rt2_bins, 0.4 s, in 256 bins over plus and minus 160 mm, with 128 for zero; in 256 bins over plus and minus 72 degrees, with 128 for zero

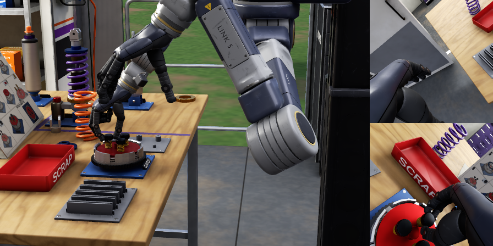R 503 -115 91, 0 -1 -100, 95 30 0, 21, tips 15 29 124, 24 65 126, 6 64 126, -10 40 66, -21 39 60. L 305 369 328, 0 0 -100, -100 0 0, 96, tips 15 12 123, 21 -106 124, 4 -106 125, -13 -107 122, -28 -104 102. Base. Camera 61 1433 603, 14 -95 -29, -99 -15 -1

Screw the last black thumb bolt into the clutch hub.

0 128 129 128 128 128 62 247 129 136 125 128 123 126 128 123 126 128 128 124 129 128 125 128 128 128 128 128 128 0 128 128 128 128 128 128 128 128 128 128 128 128 128 128 128 128 128 128
